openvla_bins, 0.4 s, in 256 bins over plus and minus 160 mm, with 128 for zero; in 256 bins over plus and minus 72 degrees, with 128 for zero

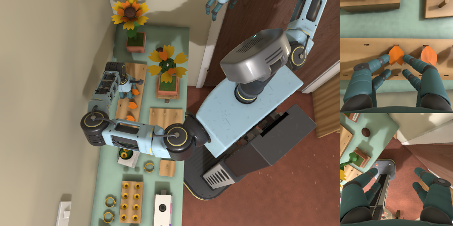R 198 -412 1104, -1 29 96, 79 -59 19, 74, tips 19 -45 131, 19 45 131, -19 45 131, -19 -45 131. L -191 -104 1332, 12 31 94, -12 95 -30, 25, tips 19 20 131, 19 -21 131, -19 -19 131, -19 21 131. Base. Camera 1284, 0 -30 -95

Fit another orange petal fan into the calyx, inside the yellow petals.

128 128 128 128 128 128 171 128 128 128 128 128 128 128 128 128 128 128 128 127 121 111 128 128 129 21 128 127 128 128 129 127 128 129 128 128 126 128 128 128 128
